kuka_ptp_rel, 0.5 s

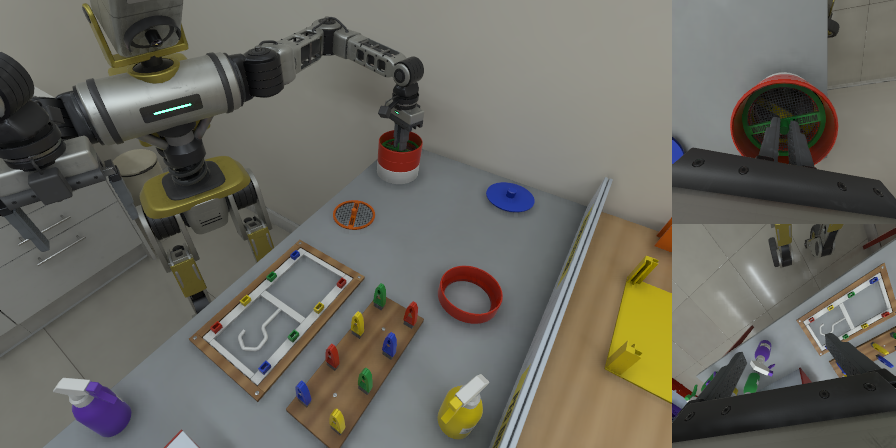R joints 131 49 -102 113 -59 97 -117, 356 -189 314, 0 0 -100, 0 100 0, 110. L joints 92 124 -97 113 87 -85 79, 179 556 100, 0 0 -100, -100 0 0, 13. Torso joints 438. Base. Camera 874 -64 675, -62 35 -70, 52 86 -3

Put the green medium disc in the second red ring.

L: PTP_REL {A1 -0.30, A2 -0.09, A3 -0.15, A4 -0.07, A5 -0.03, A6 0.43, A7 0.01}
L: GRIP(34.6)
